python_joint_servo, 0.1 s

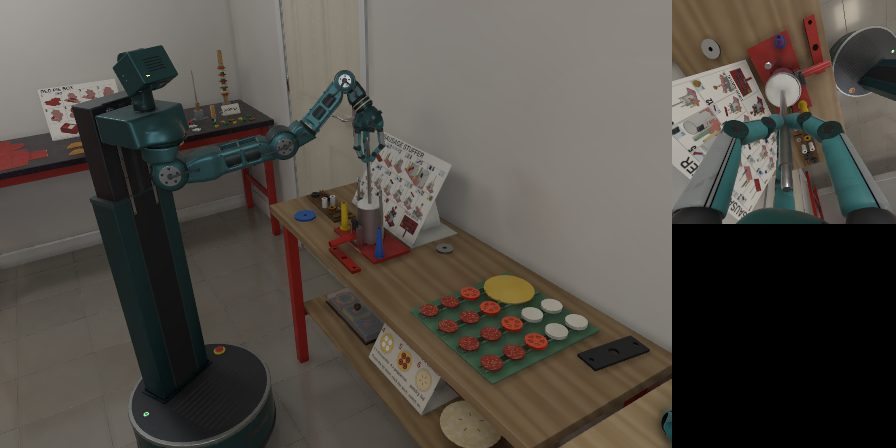R joints -49 90 45 -27 -101 -153, 519 416 309, 1 -4 -100, -99 -13 -1, 5, tips 0 -10 152, 9 5 153, -11 6 151. Torso joints 513. Base. Camera 1282 -978 906, -48 74 -46, 85 52 -5
arm.servo_j([-0.848, 1.565, 0.786, -0.475, -1.770, -2.676])
arm.gripper.move(0.005)
arm.move_thumb(0.000, -0.010, 0.152)
arm.move_index(0.009, 0.005, 0.153)
arm.move_middle(-0.011, 0.006, 0.151)
torso.move(0.513)
base.move(0.000, 0.000, 0.000)

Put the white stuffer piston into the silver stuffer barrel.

arm.servo_j([-0.848, 1.557, 0.798, -0.475, -1.773, -2.677])
arm.gripper.move(0.026)
arm.move_thumb(0.001, 0.013, 0.138)
arm.move_index(-0.024, -0.012, 0.126)
arm.move_middle(0.022, -0.009, 0.124)
